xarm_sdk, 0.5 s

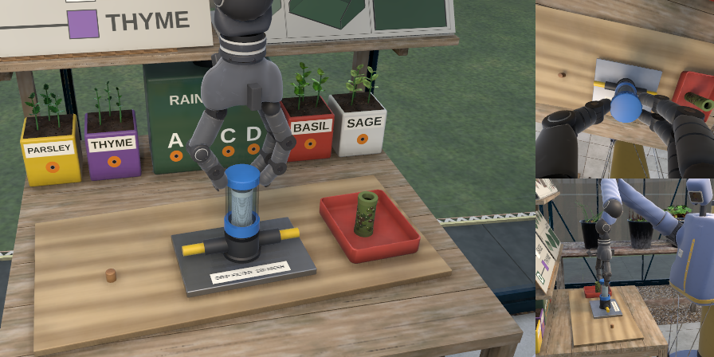R 661 106 170, 0 1 -100, 2 -100 -1, 41, tips 0 -32 176, 15 31 177, -15 32 177. Camera -59 382 648, 77 -34 -54, -39 -92 3
arm.set_servo_cartesian([661.1, 106.1, 169.5, -179.6, -0.2, 1.4])
arm.set_gripper_position(229)
arm.move_thumb(0.0, -32.0, 176.0)
arm.move_index(15.2, 31.1, 177.4)
arm.move_middle(-15.2, 31.9, 177.4)

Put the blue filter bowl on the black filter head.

arm.set_servo_cartesian([661.5, 106.0, 169.3, -179.6, 0.4, -54.5])
arm.set_gripper_position(145)
arm.move_thumb(0.0, -8.1, 167.9)
arm.move_index(15.2, 13.4, 172.4)
arm.move_middle(-15.2, 13.2, 172.4)
